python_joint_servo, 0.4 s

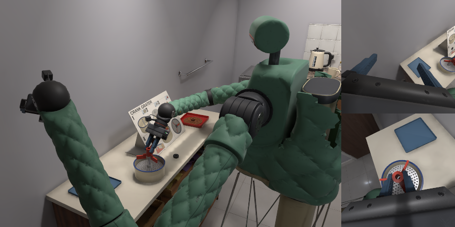R joints 64 24 -82 123 -120 62 13, 541 205 146, 6 63 -78, 99 -10 0, 27. L joints 2 59 49 117 -92 88 -33, 568 670 496, 80 -31 -51, -53 -78 -35, 110. Torso joints 722. Camera -222 1087 834, 53 -75 -39, -81 -58 0
right.servo_j([1.125, 0.411, -1.428, 2.140, -2.088, 1.080, 0.222])
right.gripper.move(0.027)
left.servo_j([0.037, 1.032, 0.853, 2.050, -1.601, 1.529, -0.576])
left.gripper.move(0.110)
torso.move(0.722)

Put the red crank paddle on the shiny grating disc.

right.servo_j([1.086, 0.415, -1.450, 2.120, -2.129, 1.052, 0.201])
right.gripper.move(0.014)
